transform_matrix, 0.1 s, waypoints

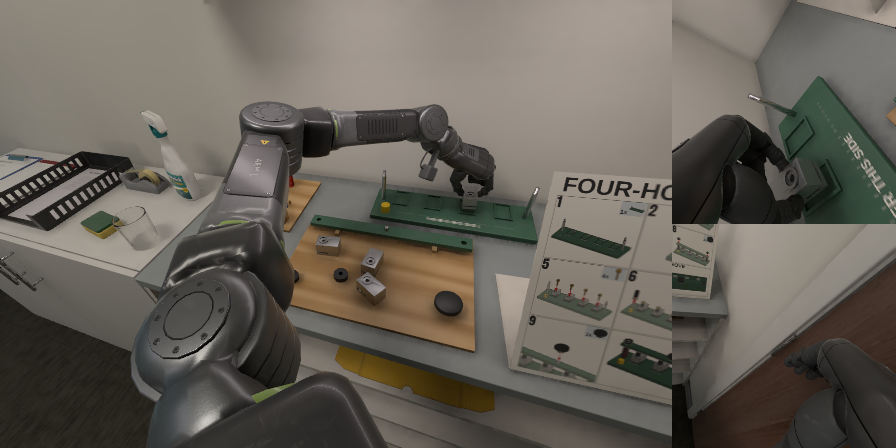R 348 -362 311, 0 0 -100, 100 0 0, 96, tips 15 -12 123, 21 106 124, 4 106 125, -13 107 122, -28 104 102. L 595 450 64, 31 15 -94, -68 73 -10, 14, tips 15 -27 124, 16 -66 125, 7 -45 63, -10 -43 56, -22 -41 51. Base. Head 62 39. Camera 73 76 493, 31 69 -66, 88 -47 -7
right matrix: 0.000 1.000 -0.001 0.348 1.000 0.000 0.000 -0.362 0.000 -0.001 -1.000 0.311; gripper: 0.096; thumb: 0.015 -0.012 0.123; index: 0.021 0.106 0.124; middle: 0.004 0.106 0.125; ring: -0.013 0.107 0.122; little: -0.028 0.104 0.102
left matrix: -0.669 -0.677 0.305 0.595 -0.668 0.728 0.150 0.450 -0.324 -0.103 -0.940 0.064; gripper: 0.014; thumb: 0.015 -0.027 0.124; index: 0.016 -0.066 0.125; middle: 0.007 -0.045 0.063; ring: -0.010 -0.043 0.056; little: -0.022 -0.041 0.051
base: 0.000 0.000 0.000
head: 1.085 0.684

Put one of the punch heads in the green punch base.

right matrix: 0.000 1.000 0.000 0.348 1.000 0.000 0.000 -0.363 0.000 0.000 -1.000 0.311
left matrix: -0.649 -0.679 0.343 0.594 -0.672 0.723 0.159 0.449 -0.356 -0.127 -0.926 0.058; gripper: 0.000; thumb: 0.017 -0.047 0.118; index: 0.018 -0.047 0.119; ring: -0.010 -0.042 0.056; little: -0.021 -0.041 0.051
base: 0.000 0.000 -0.001
head: 1.082 0.683
